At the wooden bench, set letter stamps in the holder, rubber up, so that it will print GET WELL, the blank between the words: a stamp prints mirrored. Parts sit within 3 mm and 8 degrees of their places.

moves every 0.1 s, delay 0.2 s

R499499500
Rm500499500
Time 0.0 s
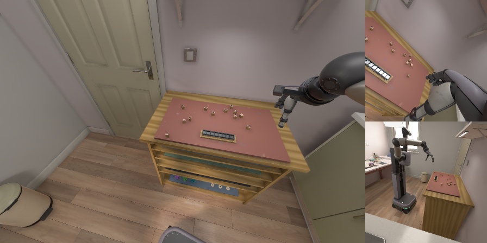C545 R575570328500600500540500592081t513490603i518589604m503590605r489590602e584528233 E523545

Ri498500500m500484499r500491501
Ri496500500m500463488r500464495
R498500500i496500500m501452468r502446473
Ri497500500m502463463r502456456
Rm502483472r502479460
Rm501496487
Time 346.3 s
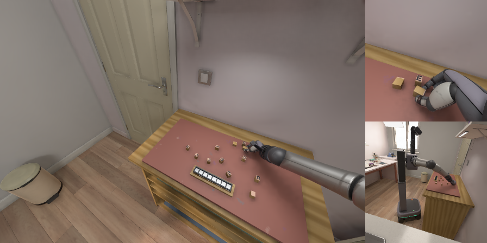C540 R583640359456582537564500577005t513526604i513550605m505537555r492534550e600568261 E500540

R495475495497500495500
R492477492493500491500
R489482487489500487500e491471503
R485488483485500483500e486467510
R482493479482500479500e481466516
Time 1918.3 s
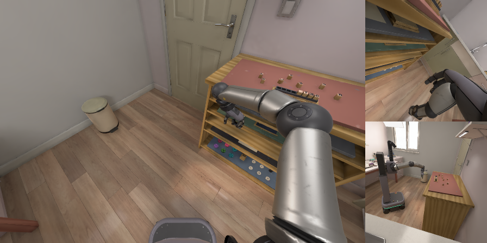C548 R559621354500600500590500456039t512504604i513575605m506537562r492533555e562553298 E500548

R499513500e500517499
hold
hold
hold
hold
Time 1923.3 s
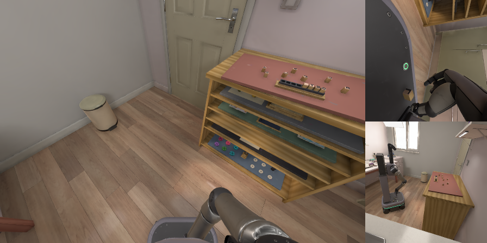C548 R529731223509582443599500515031t512510604i513569605m505537563r492534556e532635275 E500548

R500507498t501505500i500496500
R501514495t501513500i500488500
R501519492500499500500
R501520492t500511500i500488500
R501517494t500509500i500494500
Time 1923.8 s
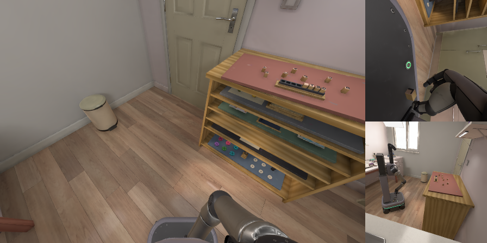C548 R530734222509582443599500516021t513516605i513562606m505537563r492534556e531636273 E500548

R501513495t499503500i500494500
Rt499503500
Rt500501499i500496499
Rt501507498i501493498m500500498r500500498
Rt502511497i502489496m500500497
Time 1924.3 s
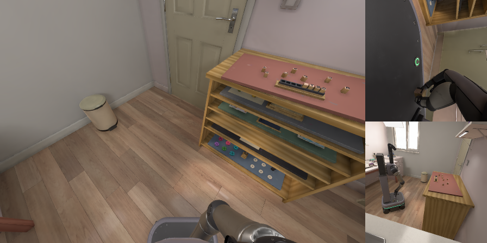C548 R530740219510582443599500517007t512525605i513552606m505537563r492534556e529639265 E500548

Rt501511497r500500497
Ri502490497m500500497
Rr500500498
Rm500500497r500500498
Rr500500498
hold
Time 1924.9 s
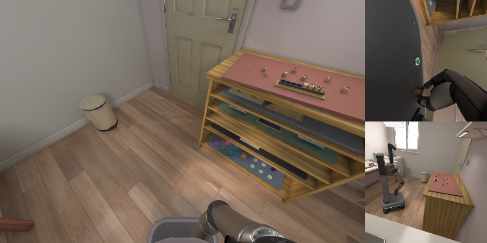C548 R530740219510582443599500517004t512527604i514551605m506537558r492534552e529640265 E500548

R500498501m500500498r500500498
R499495502
R499489503
R499483504m500500498r500501498
R499478505
R499475507
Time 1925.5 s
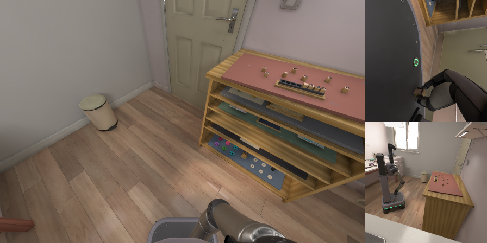C548 R530738220510582443599500517004t512527604i514551605m506537555r492534549e530639267 E500548

R499475507
R499475507t502510497m500501499r500501499
R499478506
R499483504
R499488503
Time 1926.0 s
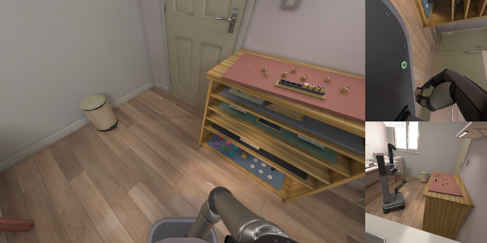C548 R529728222510582443599500517005t512527604i514551605m506537554r492535548e532634276 E500548

hold
hold
hold
hold
R501497508
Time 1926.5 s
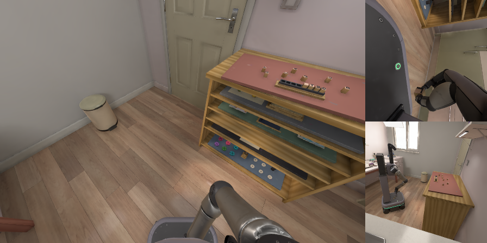C548 R529724224510582443599500517005t513527604i514551605m506538553r492536547e532631280 E500548

R503493519
R505487533
R506483545
R507479556
R509476564
R510474569
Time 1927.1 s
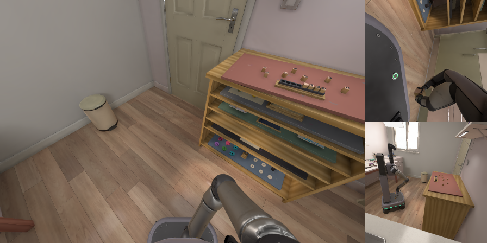C548 R531720233510582443599500517005t513527604i514551605m506538553r492536547e535626286 E500548

R510472572
R510472572
R510473570
R509476564
R508478557
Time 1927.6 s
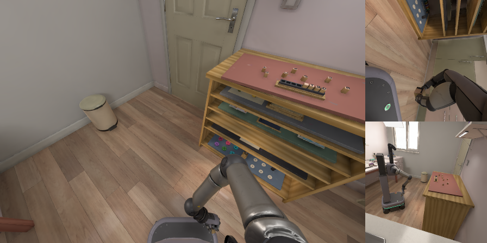C548 R535709261510582443599500517005t513527604i514551605m506538553r492536547e542610297 E500548

R506482545
R504487533
R502492519
R501496508500499500500
R500499502
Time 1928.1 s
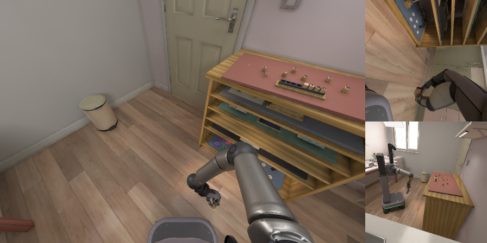C548 R538701284510582443599500517005t513527604i514551605m506538553r492536547e547599302 E500548

hold
hold
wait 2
R500498501
R502495507502501500500
R505487518506503501500
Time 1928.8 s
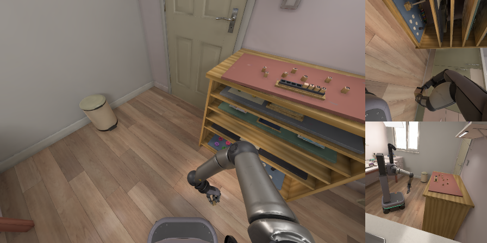C548 R539700286510582443598500518005t513527604i514551605m506538553r492536547e547598302 E500548

R509477532511506502500
R512465546516508502500
R516453557522511502500
R518441564528514501500e536445496
R520430568534517500500
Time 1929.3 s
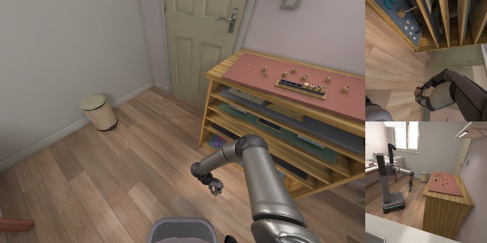C548 R542692298505589454599500511005t513527604i514551605m506538553r492536547e551591303 E500548

R521419568539519499500
R521409565542521496500
R520402559543522493500e523440477
R519399551542521491500e516446476
R518401541538519490500e510453477
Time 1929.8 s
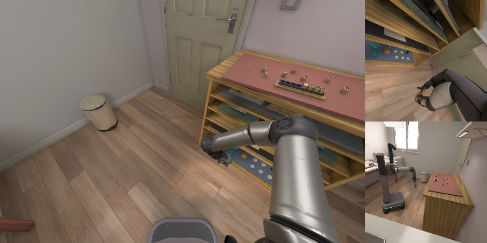C548 R550661328501600505599500484005t513527604i514551605m506538553r492536547e565566299 E500548

R515409530531516490500e505459479
R512424519524513490500
R508444511516509492500
R504466506509505495500
hold
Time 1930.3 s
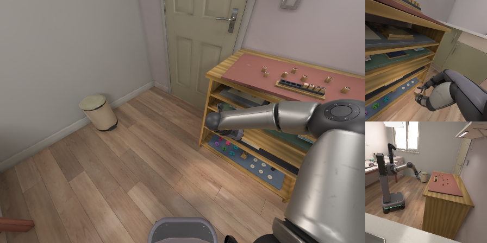C548 R558623344520585548592500460005t513527604i514551605m506538553r492536547e570546290 E500548

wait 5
R499500499
hold
hold
R499499499
hold
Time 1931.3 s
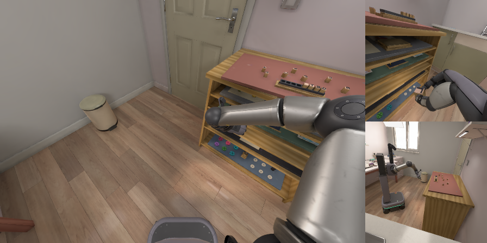C548 R559617345524582552591500458005t513527604i514551605m506538553r492536547e570542288 E500548

hold
R499498499
R499495499e500496500
R499489499e500491500
R499483500e500484501
R499477500e500478501
R499471500e500473500
R499466499e501470498
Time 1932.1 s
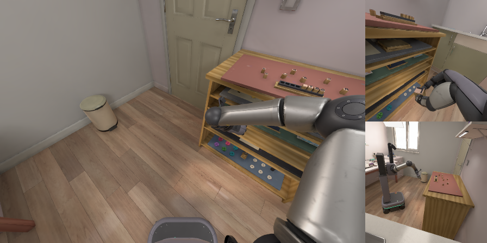C548 R559617345524582552591500458005t513527604i514551605m506538553r492536547e570542288 E500548

R499466499e501470498
R499468499e500471499
R499471500e500472500
R499472500e500472500
R499472500e500472500
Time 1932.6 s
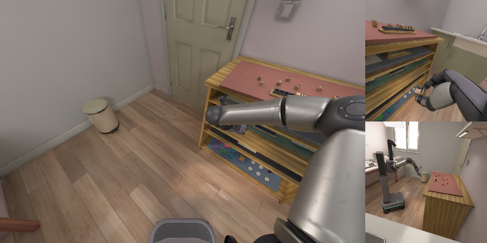C548 R559615345524582552591500458005t513527604i514551605m506538553r492536547e570542287 E500548

R499471499e500472500
R499471499e500472500
R499471499e500472500
R499471499e500472500
R499471499e500472500
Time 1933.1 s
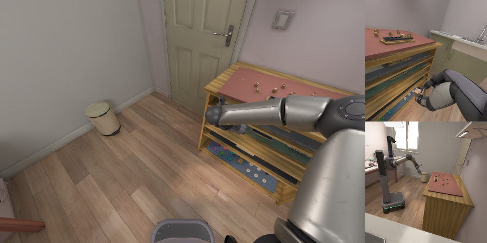C548 R559615345524582552591500458005t513527604i514551605m506538553r492536547e570542287 E500548

R499472500e500473500
R499473500e500474500
R499475500e499475501
R499473499e500474500
R499473499t503510497r500501500e500473500
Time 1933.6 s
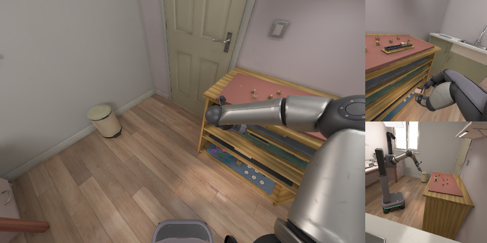C548 R559615345524582552591500458005t513527604i514551605m506538553r492536547e570542287 E500548

R499472499e500473500
R499474499e500474501
R499478499e499476503
R499484500e499482503
hold
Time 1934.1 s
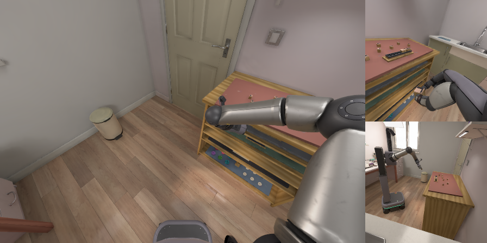C548 R559615345524582552591500458005t515527604i514551605m506538553r492536547e570542287 E500548

Rt500510497
R499498499
hold
hold
B502498500
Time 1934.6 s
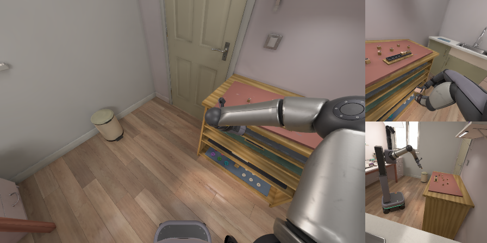C548 R559617345524582552591500458005t514527604i514551605m506538553r492536547e570543288 E500548

B509493500
B520485500
B530478499
B538471499
B544466499
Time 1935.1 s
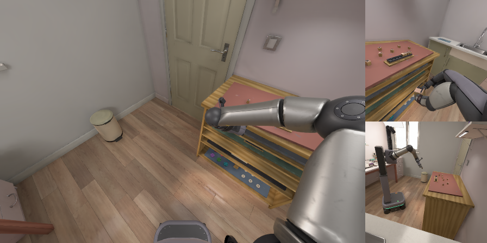C548 R559616346525582552591500458005t514527604i514551605m506538553r492536547e571543290 E500548

B548464500
B549464499
B546465499
B541469499
Rt500509497i501489496 B535474500
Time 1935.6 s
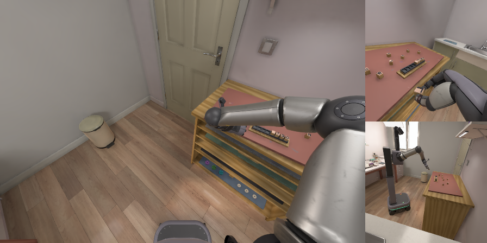C548 R559617345524582552591500458005t514527604i514551605m506538553r492536547e570543288 E500548

B527480500
B516488500
B506496500
hold
hold
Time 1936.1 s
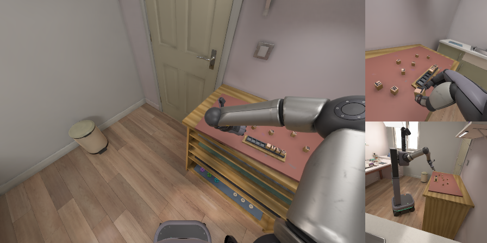C548 R558617344524582551591500458005t514527604i513550605m506538553r492536547e569542287 E500548

hold
hold
hold
Rt499510497
hold
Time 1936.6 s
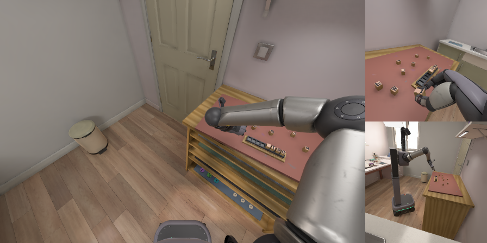C548 R559617345524582552591500458005t514527604i513550605m506538553r492536547e570543288 E500548

hold
hold
R499502501
R499506503
R499512505
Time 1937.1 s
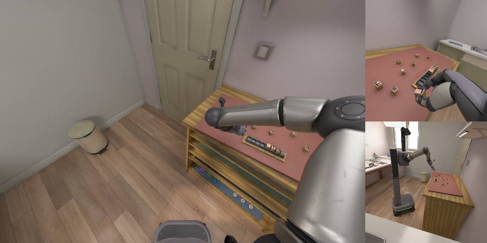C548 R559617345524582552591500458005t512527604i513550605m506538553r492536547e570543288 E500548

R500516507
R500520509
R500522511
R500523511
R500523511
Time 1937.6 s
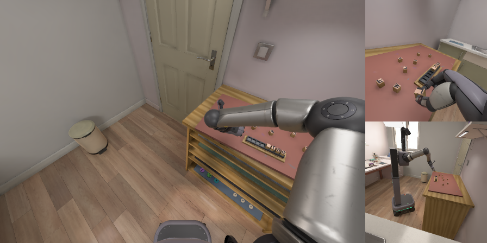C548 R559622347524582552591500458005t512527604i513550605m506538553r492536547e568546291 E500548

R500521510501501500500
R500520510
R499516507
R499512505
R499509503
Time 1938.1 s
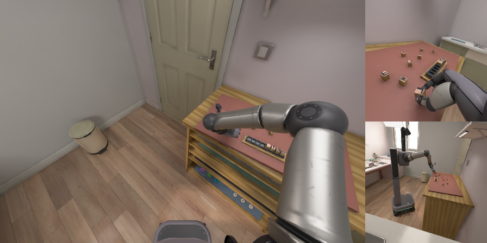C548 R560632352525582552590500457005t512527604i513550605m506538553r492536547e565552296 E500548

R499507501
R499505498
R498504496
R497503495t502510498i502490497
R497502495
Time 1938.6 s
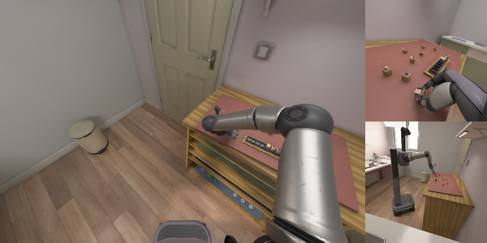C548 R560637354525582552590500457005t512527604i513550605m506538553r492536547e563555297 E500548

hold
hold
Rt501509497i501491497
Rt500507497i500492497
Rt500506498i500493498
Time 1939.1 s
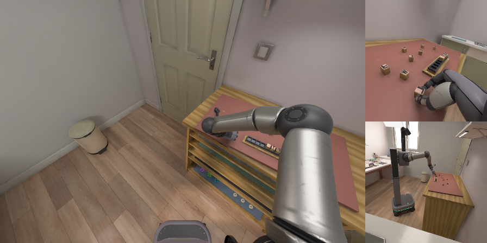C548 R559638353525582552590500457005t513527604i514551605m506538553r492536547e563555298 E500548

Rt500507498
R499500499t500504499i501497499
Rt500501500i501500500
Rt500499500i500502500
Rt500497500i500503500
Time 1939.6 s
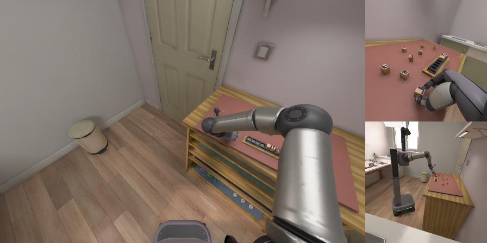C548 R559638353525582552590500457006t513526604i513551605m506538553r492536547e563555298 E500548

R499497500t500496500i499504500
R499493500t500492500i500508500m500499502r500499502
R499487500499500500500t500485500i500516500m500499505r500499504
R499482499t500483500i500519500r500499504
R500479500496500502500m500500505r500499505
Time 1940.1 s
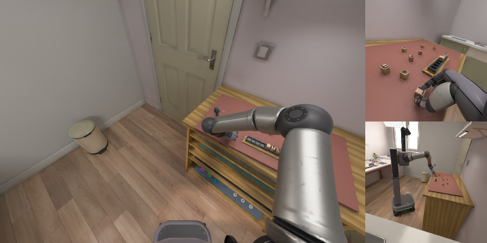C548 R559637352525582552590500457013t513522604i513556605m506538553r492536547e563555297 E500548

R500479501491500505500m500500505r500499504
R500483502486500507500t500497500r500499504
R501488503481500509500
R501493504479500510500
R501496504477500511500
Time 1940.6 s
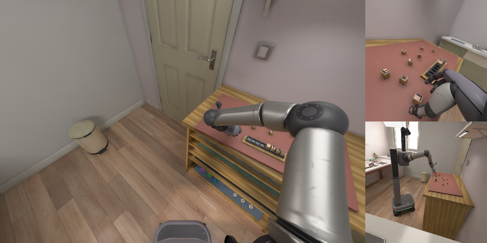C548 R559630353521587544590500457038t513505604i513574605m506537561r492534554e565551295 E500548

R501498504478500511500
R501499504479499510500
R500499503482499509500
R500499502485499507500m500500501
R499499501490500505500
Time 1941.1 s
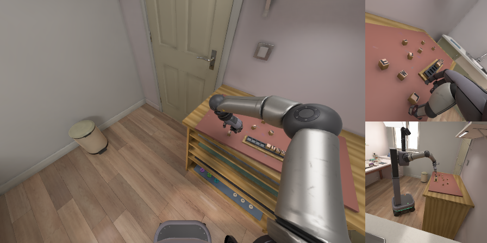C548 R560629354507599514590500457039t513504604i513575605m506537562r492534555e565554296 E500548

hold
R499499499
hold
hold
hold
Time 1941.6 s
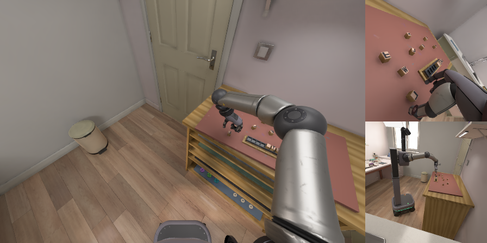C548 R560629354499600500590501457039t513504604i513575605m506537563r492534555e563557298 E500548

hold
R500498499500500499500
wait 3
R499493499
R499486499
R499478499
R498474499
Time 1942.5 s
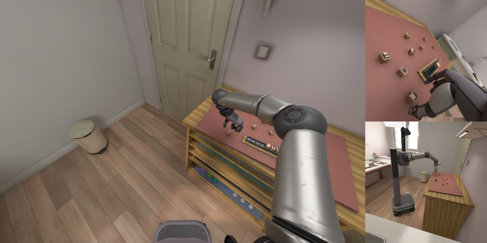C548 R560628354500600500590500457039t513504604i513575605m506537563r492534555e563557298 E500548

R498474499
R498478499
R499485499
hold
hold
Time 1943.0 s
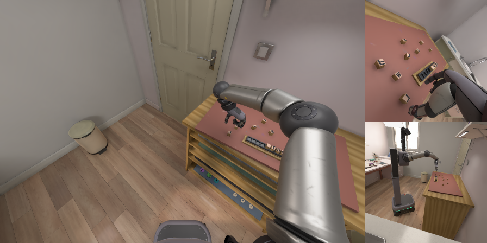C548 R560619354500600500590500457039t513504604i513575605m506537563r492534555e563553297 E500548

hold
hold
B501496495
B505486481
B509472464
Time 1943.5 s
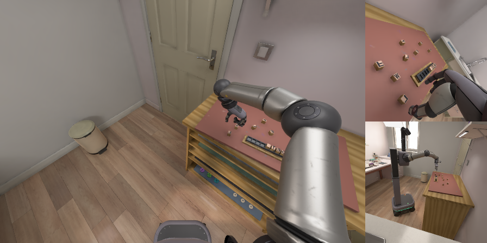C548 R560617354500600500590500457039t513504604i513575605m506537563r492534555e563552296 E500548

B512461450
B512457445
B511460449
B509470461
B505484478
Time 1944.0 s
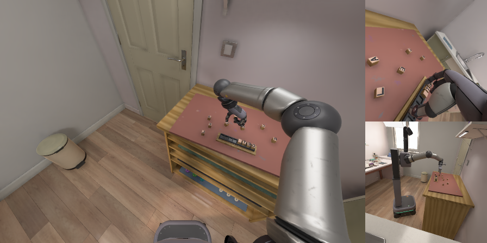C548 R560618354500600500590500457039t513504604i513575605m506537563r492534555e558552296 E500548

hold
hold
hold
hold
hold
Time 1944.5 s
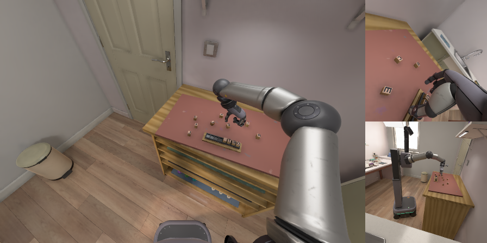C548 R559617354500600500590500457039t513504604i513575605m506537563r492534555e564552296 E500548

hold
hold
R497499499500499500500
R493499501500493500500
R487499503500485500500
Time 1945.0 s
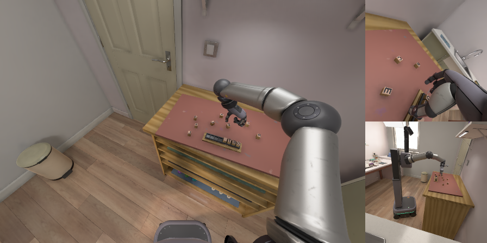C548 R560617354500600500590500457039t513504604i513575605m506537563r492534555e563552296 E500548

R476499507500474500500
R467498509500465500500
R459499512500456500500
R454499514500450500500
R451499515501445500500
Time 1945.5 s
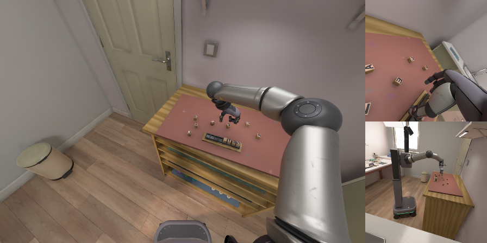C548 R552617357500600500599500487039t513504604i513575605m506537563r492534555e562550296 E500548

R448500515501442500500
R448505515501442500500
R450511515500444500500
R454519514500449500500
R459524512500454500500
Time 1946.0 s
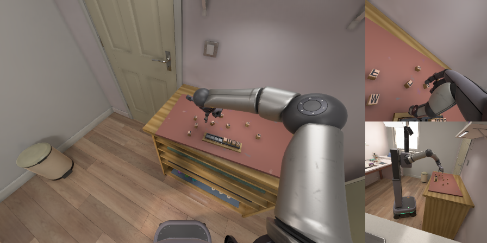C548 R531618364500600500578500563039t513504604i513575605m506537563r492534555e560547295 E500548

R468524509500464500500
R476521507500473501500
R486513504500484501500
hold
hold
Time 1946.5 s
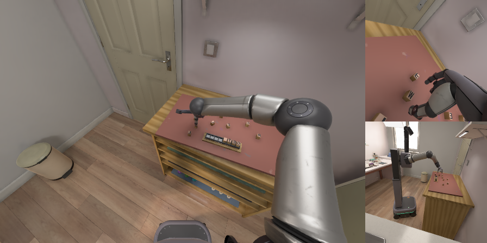C548 R517628368500600500531500595039t513504604i513575605m506537563r492534555e559551298 E500548

R499500499501500500500
hold
hold
hold
R500505499500499500500t500508500i500491500
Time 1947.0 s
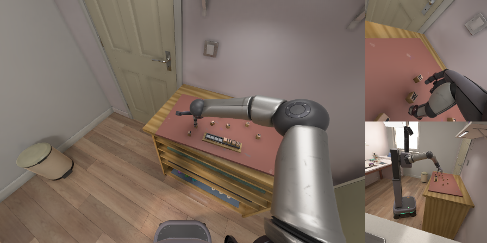C548 R516629369500600500527500596039t513504604i513575605m506537563r492534555e559552298 E500548

R500511499t500512500i500488500
R500516499i500488500
R499517499500499500500t500510500i500488500
R499515499t500508500i500490500
R499511499t500509500i500495500
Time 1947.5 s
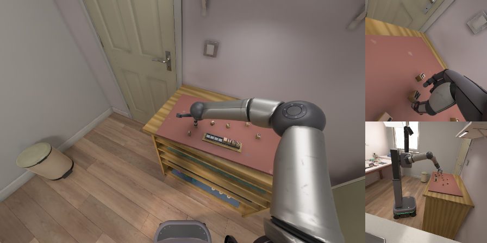C548 R516632369500600500527500596023t513515605i513563605m506537563r492534555e559554299 E500548

Rt499500500i500498500
Rt500504499i500493499m500500498r500500499
Rt500500499i500499500m499500500r500499500
Rt500505499i500495499m500500499r500500499
Rt500507499i501495498m500500497r500500498
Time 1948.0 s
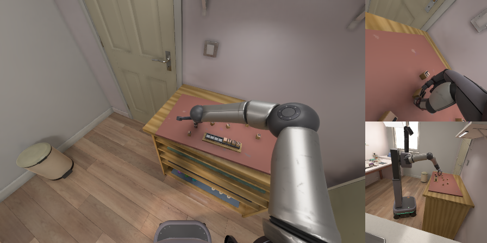C548 R516636368500600500526500597011t513522604i513553605m506537562r492534555e559556300 E500548

Rm500500497
Ri501494499m500500497r500500498
Rt501506499m500500497r500500498
R499495499r500500498
R499489499m500500497r500500498
